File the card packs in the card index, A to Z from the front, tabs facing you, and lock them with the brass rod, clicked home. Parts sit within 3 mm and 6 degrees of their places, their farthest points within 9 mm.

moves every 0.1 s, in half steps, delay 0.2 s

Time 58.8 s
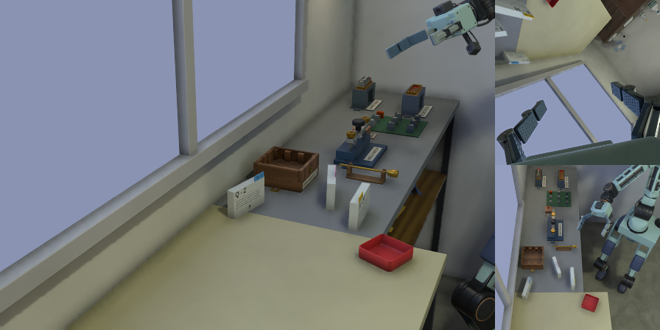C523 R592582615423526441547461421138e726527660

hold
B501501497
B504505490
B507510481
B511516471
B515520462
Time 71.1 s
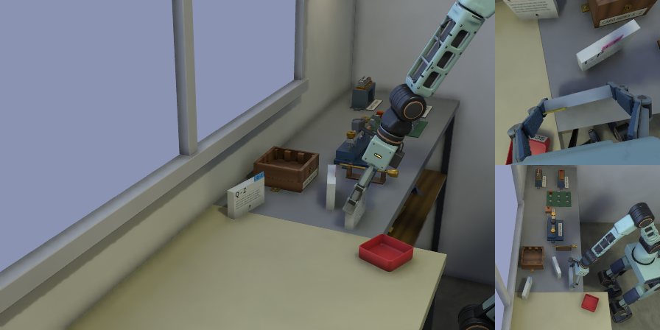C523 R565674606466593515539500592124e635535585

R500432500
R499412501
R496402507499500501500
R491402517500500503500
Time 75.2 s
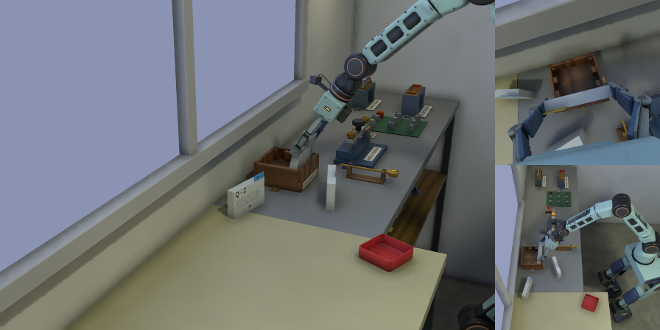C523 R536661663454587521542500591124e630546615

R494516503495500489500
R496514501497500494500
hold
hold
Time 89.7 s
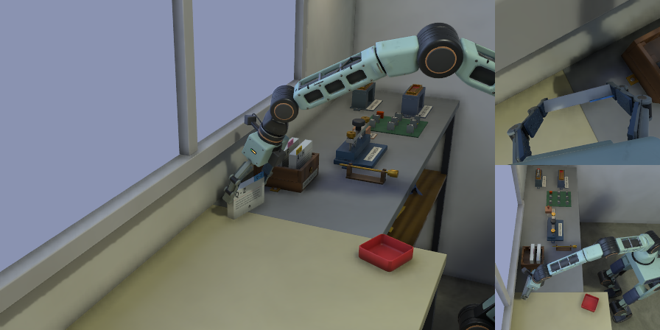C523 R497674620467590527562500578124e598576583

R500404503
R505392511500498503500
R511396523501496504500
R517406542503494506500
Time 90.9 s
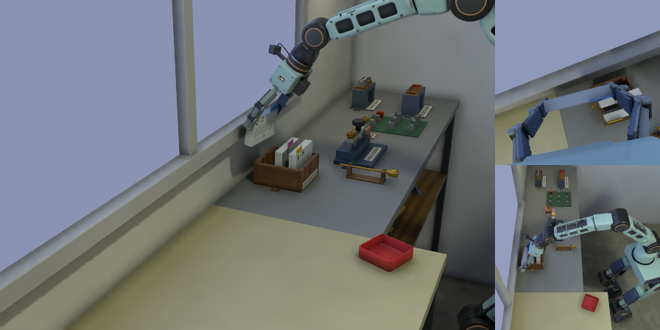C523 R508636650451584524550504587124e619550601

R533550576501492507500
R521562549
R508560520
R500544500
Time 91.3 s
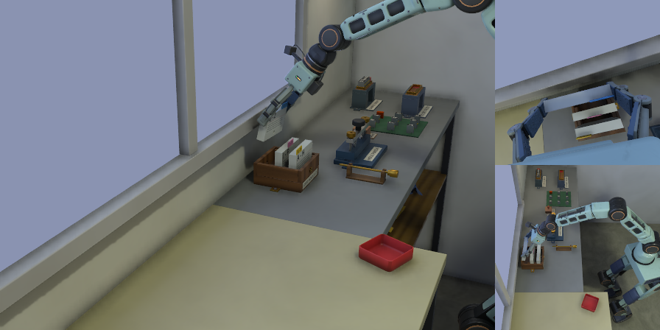C523 R516642669444580521543507590124e625550616

R501528499
R501514499
R500508500
hold
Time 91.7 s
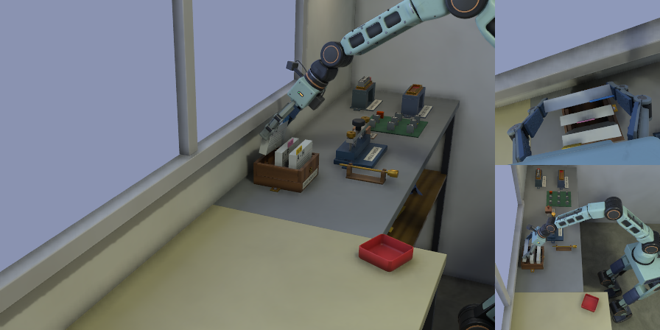C523 R517652672444580521543507590124e624554620

R500500500
hold
hold
R501514501
R504526502
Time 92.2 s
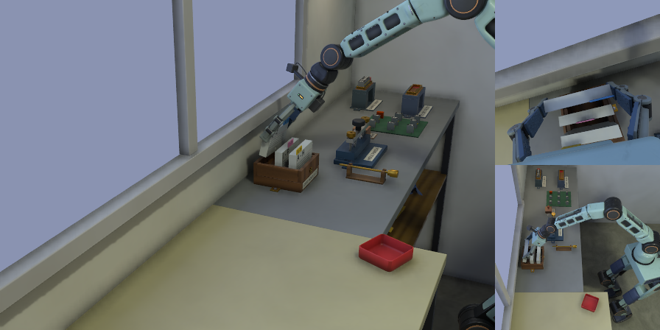C523 R517653672444580521543507590124e624555621

R506524503503500500500
R505510506507500499500
R504504502507500496500
R502504496509500495500
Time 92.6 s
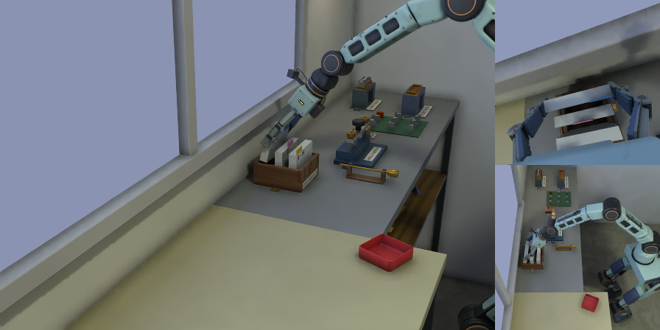C523 R518657672444580522543505590124e623556622

R503508494
R504512496501500499500
R497520500495500491500
R490526501491500481500
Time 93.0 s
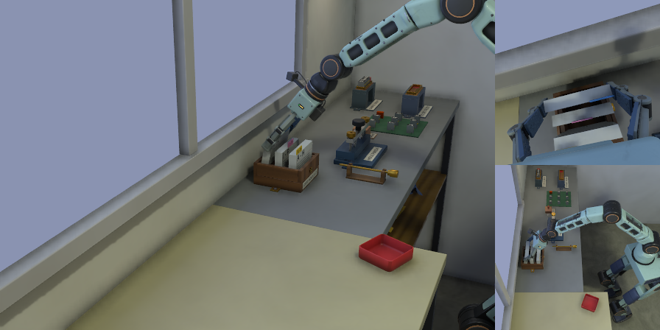C523 R518659672446580526543500590124e621556618

R489528502491500478500
R491524503492500483500
R496518501495500489500
R497514500497498494500
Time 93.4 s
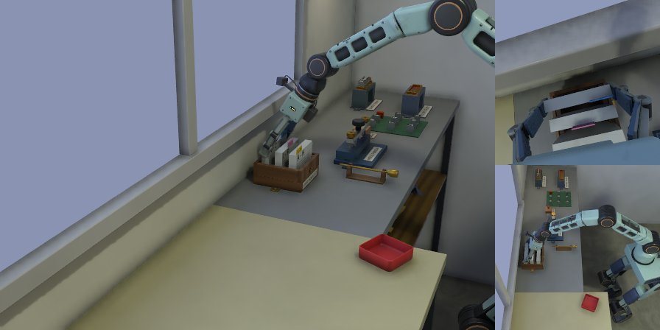C523 R516664672457588521543500590124e615563618

R499508499
hold
hold
R500500500500500500500
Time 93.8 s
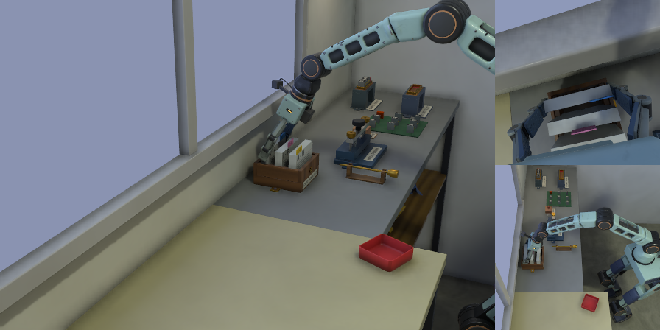C523 R516666672460590519542500591124e612567619

hold
hold
hold
R500500500500500500514
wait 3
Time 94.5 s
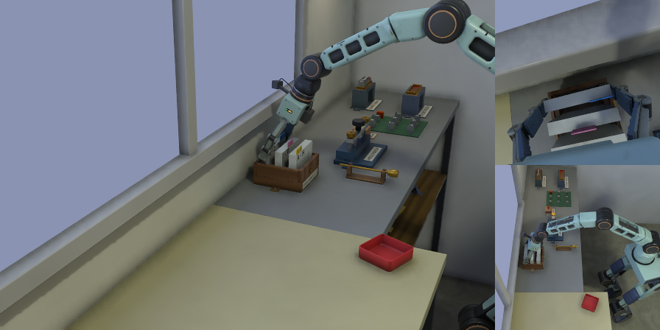C523 R516666672460590519542500591126e612567619

hold
hold
R500494500
R500478500
R500452500
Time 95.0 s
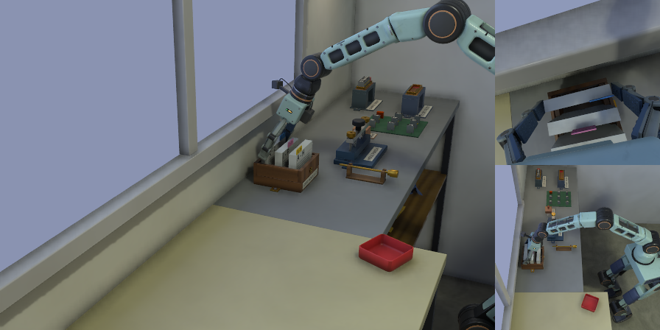C523 R516666672460590519542500591138e612567619

R500424500
R511410498499500499460
R541418491499500499460
R573438487500502500460
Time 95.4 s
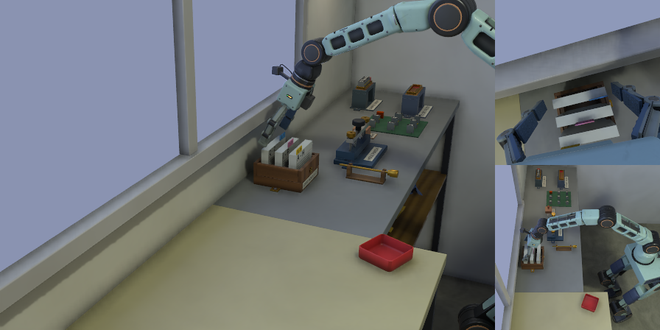C523 R516654672460590519542500591138e615563618

R594466483500500500460
R602488481499500499460
R605500481499500499460
R607500479499500499463
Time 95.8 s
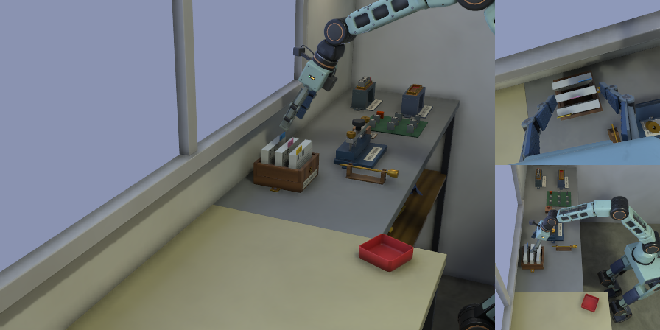C523 R532643669460590519542500591092e627548614

R607500479
R604500479499500499500
R607500479
R607500479
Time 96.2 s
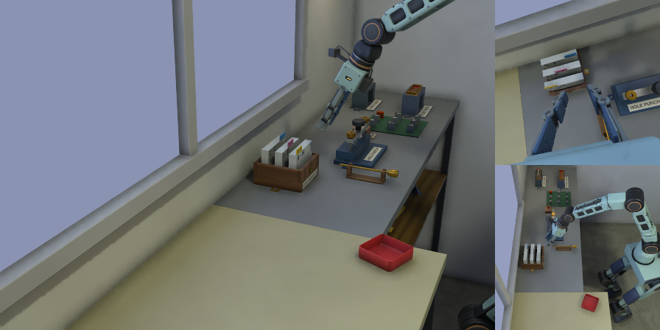C523 R556643665460590519542500591048e643536609

R607502479
R607504479
R605512481
R597528480
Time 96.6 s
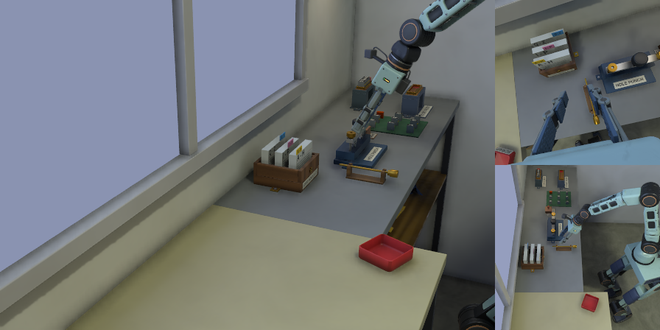C523 R579643661460590519542500591048e658528603

R583554483
R563570488
R537572496
R516560499
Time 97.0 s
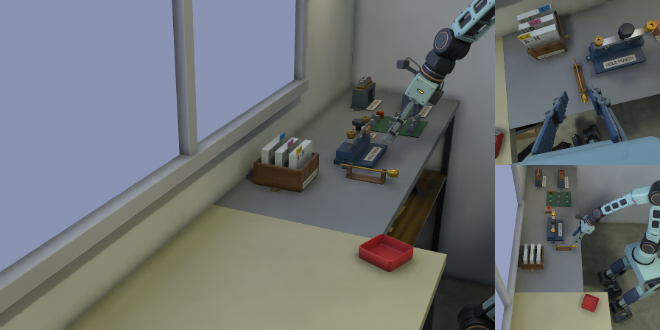C523 R598651657460590519543500590048e668525599

R504538499
R501522499
R500512500
R499508501
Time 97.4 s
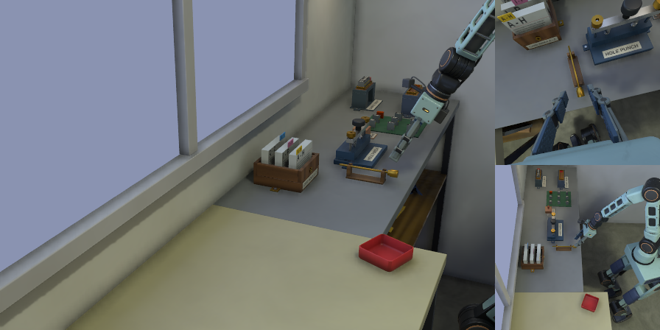C523 R602662657461590519542500591048e667528608

R500504500
R500502500
hold
hold
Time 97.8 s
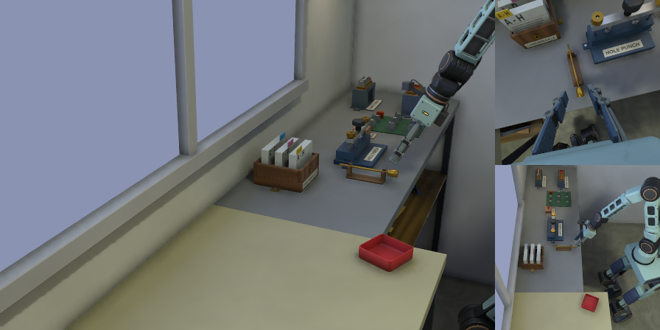C523 R602663657461590519542500591048e666528610

R497512503
R497524506
R497540506
R500548503
R500546500
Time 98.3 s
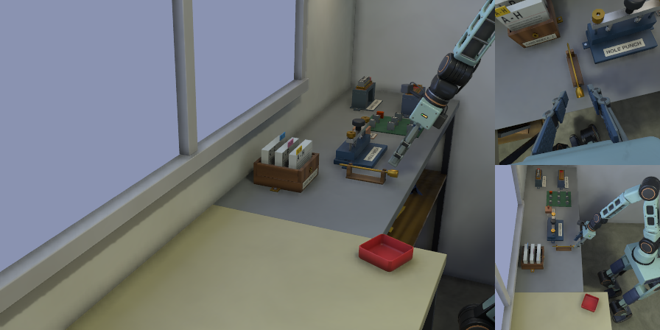C523 R601666657461590519542500591048e666530614

R500536500
R499526499e521526549
R499516499e520520536
R500508500499500501500e511510517
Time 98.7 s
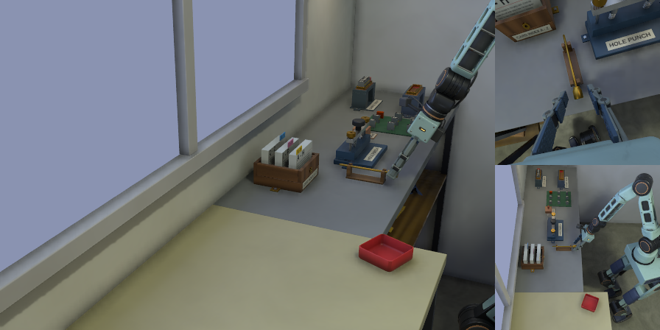C523 R601675658461590519542499591048e669536628

R500502500e503502506
Re501500501
R501500501500500500463
hold
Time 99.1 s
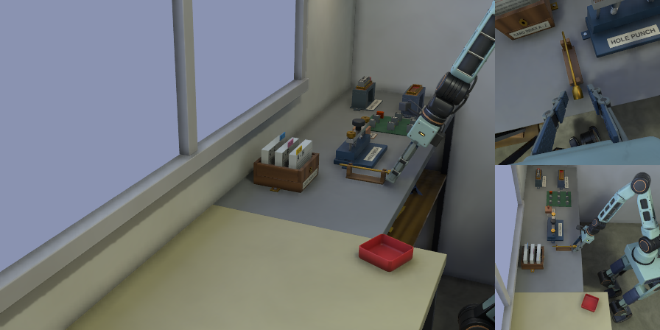C523 R601678658460590518542500591048e671539633

R500500500
hold
hold
hold
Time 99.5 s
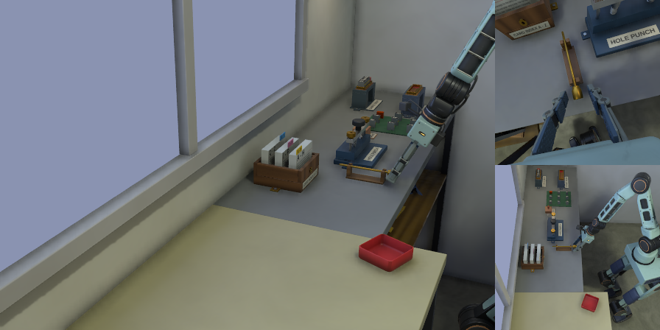C523 R601678658460590518542500591048e671539633

hold
hold
hold
hold
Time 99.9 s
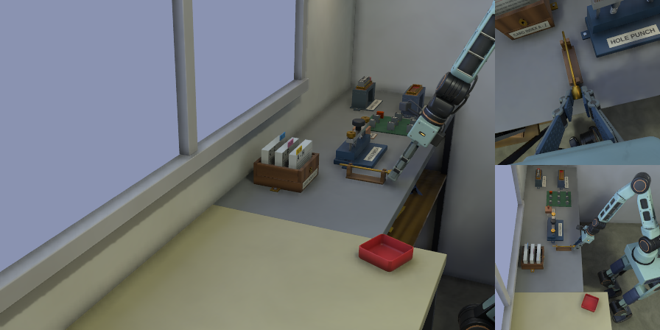C523 R601678658460590518542500591020e671539633

hold
hold
R500486500
R497470497
R484458483
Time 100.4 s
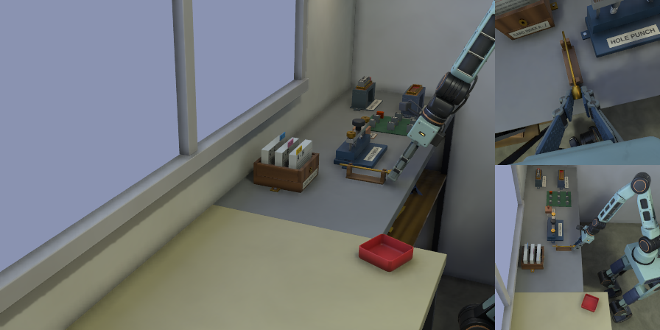C523 R601677658460590518542500591020e671539633

R463458466
R442474450
R434494441
R441504446
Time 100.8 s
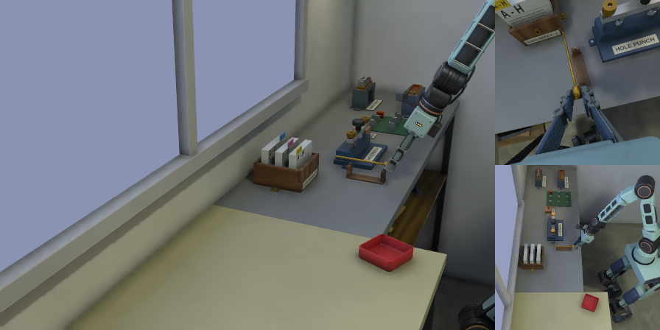C523 R596669653460590518542500591020e665532619

R455504460
R471502475
R483500485
R490500490
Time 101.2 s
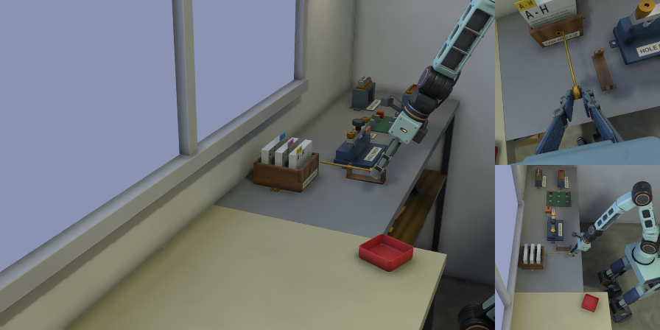C523 R585670643460590518542500591020e654532611

R495500494
R497500497
hold
hold
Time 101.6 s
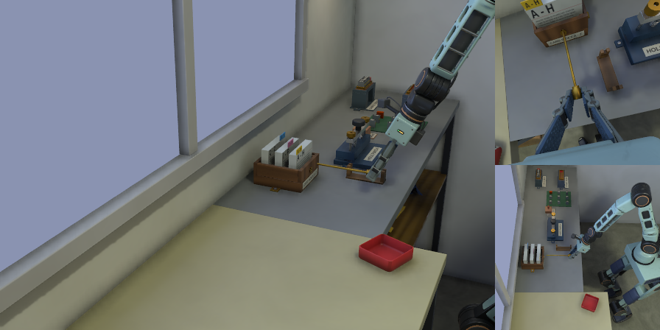C523 R583670641460590518542500591020e652532610

hold
R499508501
R497518503
R496522504503498500500
R494518505
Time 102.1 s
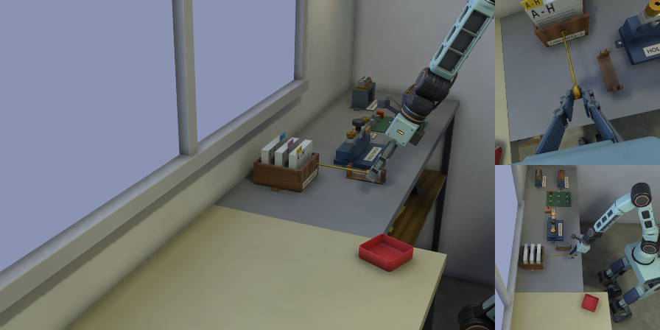C523 R583671641460590518542500591020e652532611

R491512505
R489508505
R487504504
R486500505
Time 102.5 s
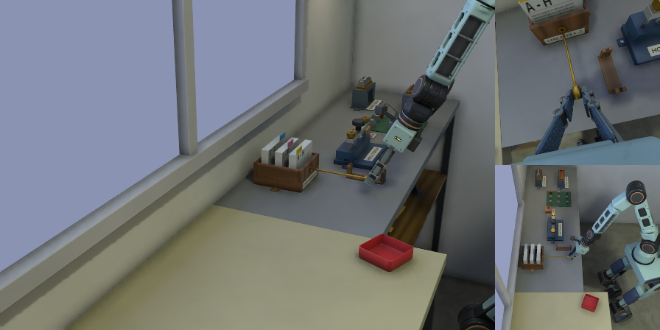C523 R582675642460590519542499591020e651536619

R487500507
R490500507
hold
R497498500
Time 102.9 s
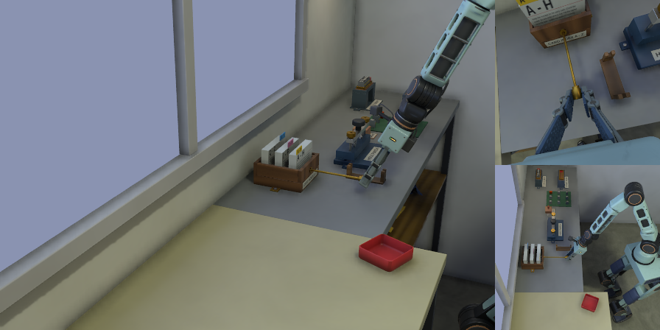C523 R579676643460590519542499591020e649537618

hold
hold
R486500508
R468500516
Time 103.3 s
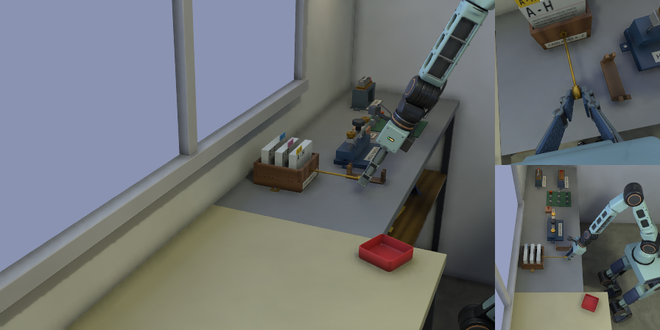C523 R578676643460590519542499591020e648537618

R453500523
R441498528
R437498529
R440496529
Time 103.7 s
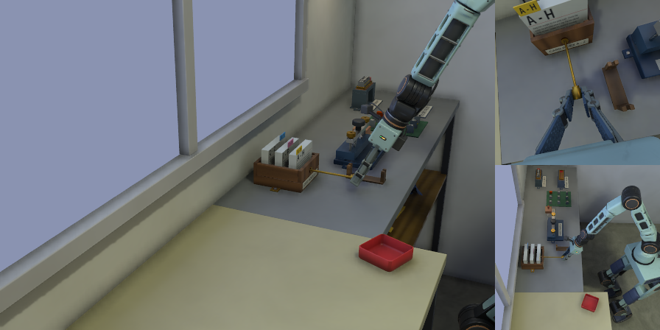C523 R572676646460590518542500591020e641538613

R441496531
R442498529
R447498525
R454498521
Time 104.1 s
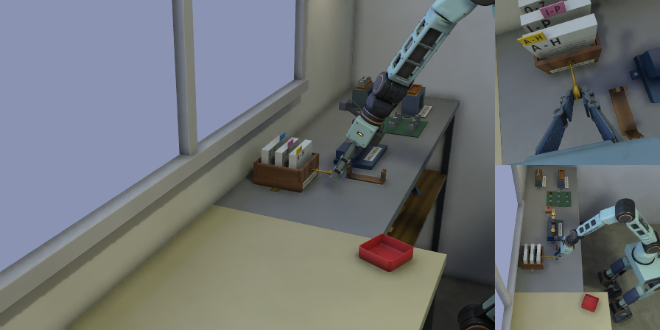C523 R559675652461590518542500591020e627544603

R466498516
R480498511
R486498508501500501500
R484498507
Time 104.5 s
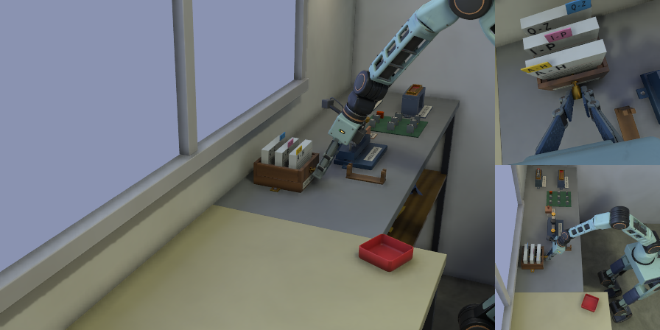C523 R549676657461590519542500591020e619550601

R478498509
R476498512
R474498513
hold
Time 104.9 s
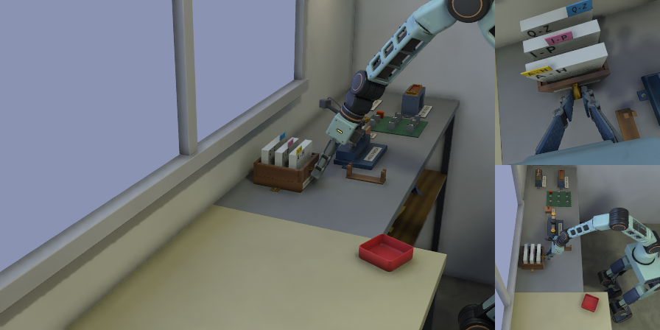C523 R548676657461590518542500591020e618551600

hold
R470498515
R466498516
R464498517
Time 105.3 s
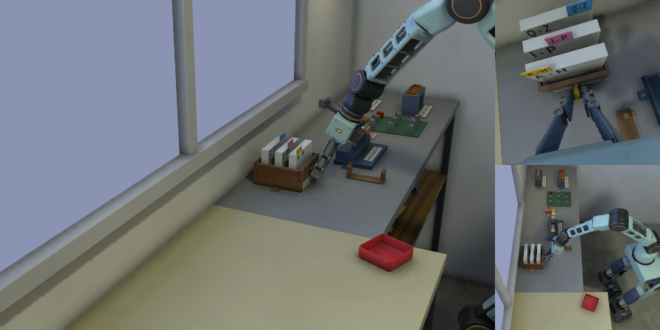C523 R548676657462591518542500591020e617551600

R460498519
hold
hold
hold
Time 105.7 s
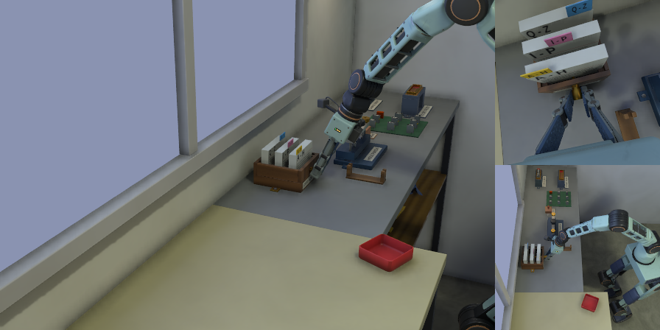C523 R547676658463591517542500591021e616552600

hold
R478498509
R489498505
R496500501
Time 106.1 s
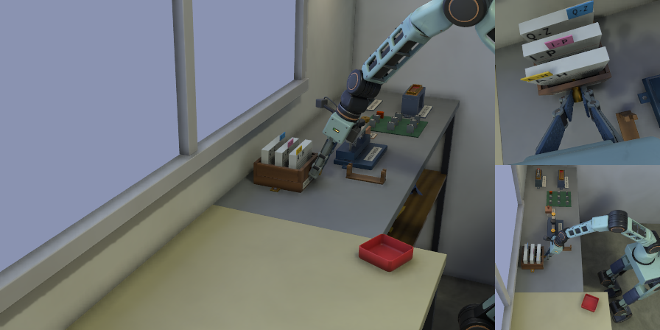C523 R546676658463591518542500591020e616553599

R504500499
R506500497
hold
hold
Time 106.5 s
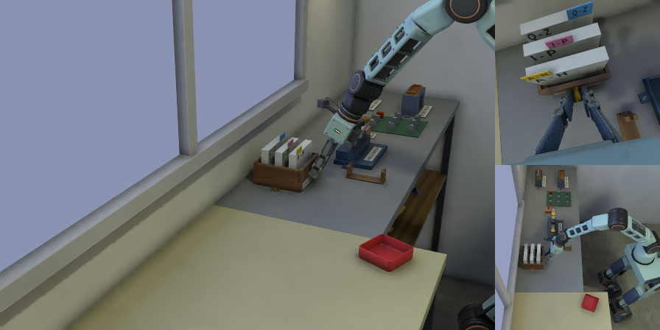C523 R546676658461590519542500591020e618551601

R500498500
hold
hold
hold
R501500499500500500515
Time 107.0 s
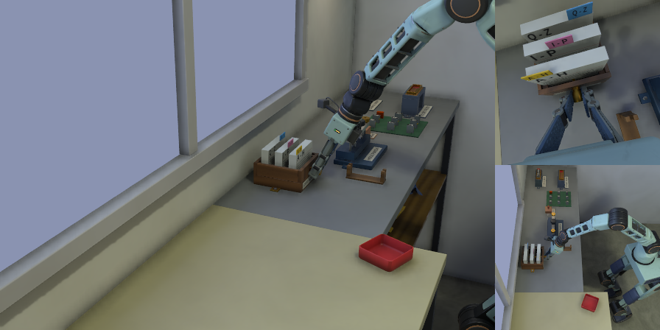C523 R546676658461590519542500591020e618551601

hold
hold
hold
R507498499500500500536
